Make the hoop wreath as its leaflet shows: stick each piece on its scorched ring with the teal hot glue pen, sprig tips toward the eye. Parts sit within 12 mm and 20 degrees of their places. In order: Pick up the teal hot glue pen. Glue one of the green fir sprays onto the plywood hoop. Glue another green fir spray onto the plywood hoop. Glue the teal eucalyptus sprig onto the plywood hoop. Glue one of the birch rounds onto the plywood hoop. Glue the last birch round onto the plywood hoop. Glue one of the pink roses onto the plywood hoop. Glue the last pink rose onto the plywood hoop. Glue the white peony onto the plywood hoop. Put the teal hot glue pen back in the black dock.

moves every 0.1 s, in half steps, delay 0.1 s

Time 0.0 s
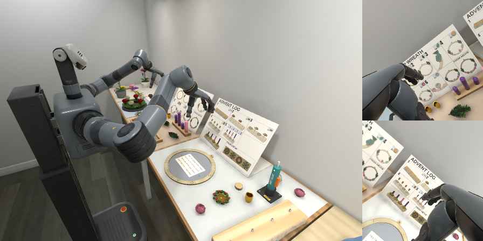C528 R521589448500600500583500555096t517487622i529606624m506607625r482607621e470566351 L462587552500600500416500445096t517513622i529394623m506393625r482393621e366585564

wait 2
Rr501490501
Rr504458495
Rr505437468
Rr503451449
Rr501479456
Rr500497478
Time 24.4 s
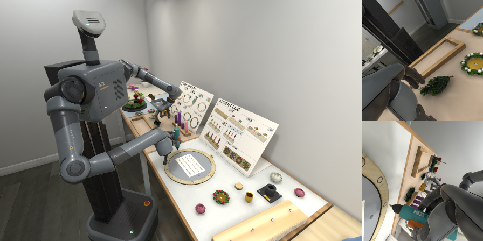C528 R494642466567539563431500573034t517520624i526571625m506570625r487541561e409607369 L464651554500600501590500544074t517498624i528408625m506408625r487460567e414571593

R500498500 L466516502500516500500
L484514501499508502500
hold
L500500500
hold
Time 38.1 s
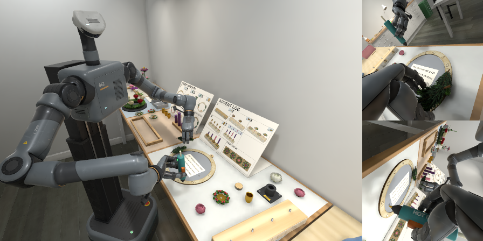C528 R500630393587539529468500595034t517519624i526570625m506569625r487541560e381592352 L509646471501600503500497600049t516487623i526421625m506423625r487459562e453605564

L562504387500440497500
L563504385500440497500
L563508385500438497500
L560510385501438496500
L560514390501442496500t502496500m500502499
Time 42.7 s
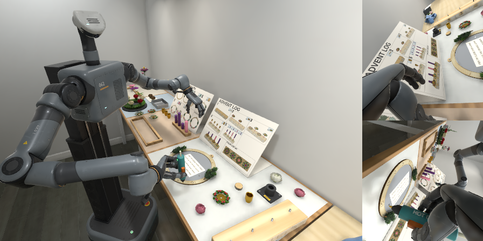C528 R500630393587539529468500595034t517519624i526570625m506569625r487541560e381592352 L521622514500600502416499555074t517498624i528408625m506408624r487460566e433591584

L462472619
L459474619
L459474619
L456474619500498503500
L454474618
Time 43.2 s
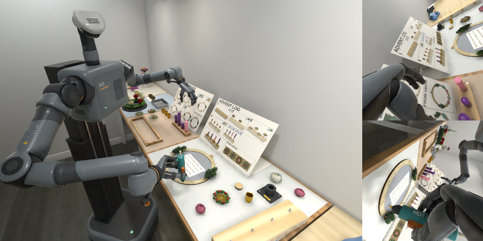C528 R500630393587539529468500595034t517519624i526570625m506569625r487541560e381592352 L510614545501600501416500554074t517498624i528408625m506408624r487460566e409587587

L453476617499498502500
L450476617
L447476618
L446478617
L444478615499498502500
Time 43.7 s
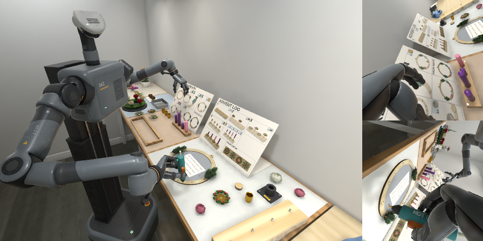C528 R500630393587539529468500595034t517519624i526570625m506569625r487541560e381592352 L497607576501600501415500553074t517498624i528408625m506408624r487460566e395588584

L444478613
L441480606
L443484597
L454488575
L466492552
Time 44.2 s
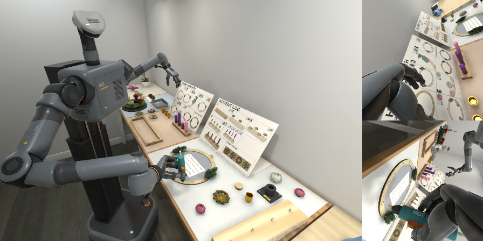C528 R500630393587539529468500595034t517519624i526570625m506569625r487541560e381592352 L482602604500600500415500553074t517498624i528408625m506408624r487460566e390586583

L481496526
L494498508
hold
L500500500
L500498500
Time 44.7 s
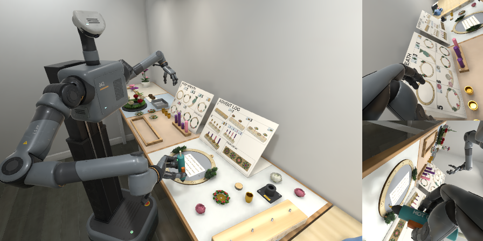C528 R500630393587539529468500595034t517519624i526570625m506569625r487541560e381592352 L478601611500600500415500553074t517498624i528408625m506408624r487460566e389585584

L500486500
L500472500
L500466500
L500468500
L500480500
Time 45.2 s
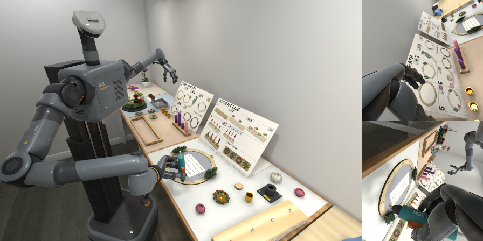C528 R500630393587539529468500595034t517519624i526570625m506569625r487541560e381592352 L478596611500600500415500553074t517498624i528408625m506408624r487460566e390583585

hold
hold
hold
B500500495
B500500481
R498500499 B500500462
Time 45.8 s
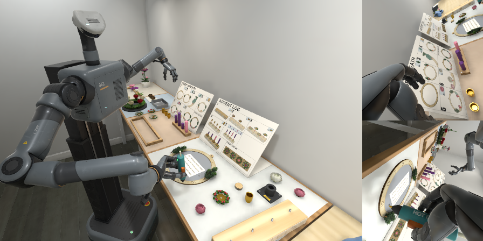C528 R500630392587539529468500595034t517519624i526570625m506569625r487541560e381592352 L478594611500600500415500553074t517498624i528408625m506408624r487460566e391582586

R498500496 L502498497 B500500448
B500500447
B500500458
B500500477
L496502505
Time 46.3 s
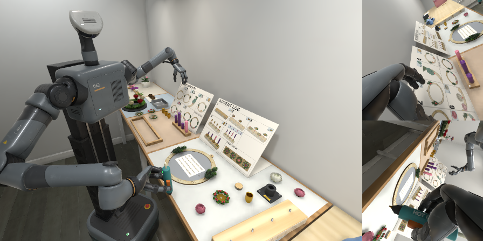C528 R485631374591539515484500599034t517519624i526570625m506569625r487541560e361592354 L499593593500600500425500566074t517498624i528408625m506408624r487460566e409582583

R501498506
hold
hold
L498498499
hold
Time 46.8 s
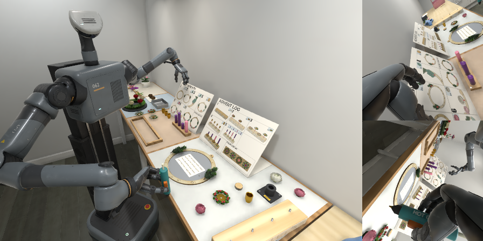C528 R484630374591539514485500599034t517519624i526570625m506569625r487541561e360592355 L500594593500600500425500567074t517498624i528408625m506408624r487460566e410582583

R500498500
hold
hold
R502498501 L497500500i500501500m500501500
R505492506 L480506500500492497500t500498500
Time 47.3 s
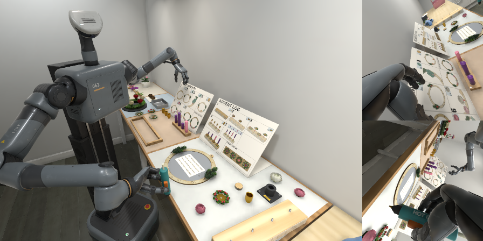C528 R485630374591539514485500599034t517519624i526570625m506569625r487541561e360592355 L500594593500600500425500567074t517498624i528408625m506408624r487460566e410582583

R511488516 L459516502498484496500t500496500i500502500m500502500r500500499
R518488526 L436528509498472493500t500498500i500502500m500502500r500500501
R525494534 L419540515497460490500t500499500i500501500r500500501
R533502542 L409552522494446488500t500496500i500502500m500503500r500500499
R539508549e537512500 L406562530491436486500t500499500i500501500m500501500r500500499
